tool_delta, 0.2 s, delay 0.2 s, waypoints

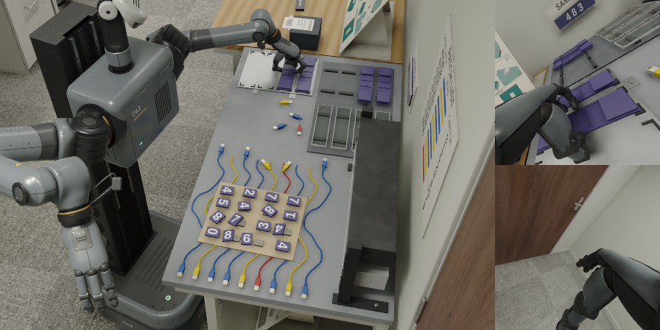R -299 983 615, -1 100 0, 31 0 -95, 96, tips 17 -13 122, 29 106 123, 6 107 125, -18 107 121. L 136 1289 1670, -1 100 -6, -100 0 3, 26, tips 17 -18 108, 27 -75 109, 6 -45 64, -13 -42 57. Base. Camera 1296, -1 73 68, 100 1 0

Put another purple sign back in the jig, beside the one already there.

R501500500500500499500 L503494484500500500504t500503500i500497500m500501504r500501503 B500500500
